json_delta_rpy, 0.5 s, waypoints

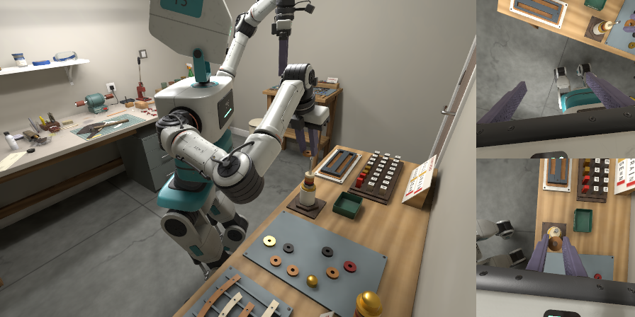R 441 -120 240, 18 31 -93, 86 -51 0, 29. L 337 160 439, 0 0 -100, 0 -100 0, 128. Base. Camera 389 -832 604, -22 85 -49, 97 22 -5

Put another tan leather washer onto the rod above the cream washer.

{"right": {"position": {"x": 16.7, "y": 26.3, "z": -12.0}, "rotation": {"roll": 0.4, "pitch": -0.4, "yaw": 0.0}, "grip": 0.00}, "left": {"position": {"x": -0.8, "y": -0.9, "z": -0.9}, "rotation": {"roll": -0.1, "pitch": 0.1, "yaw": 0.0}}, "base": {"forward": -0.6, "left": 0.0, "turn_left": 0.0}}
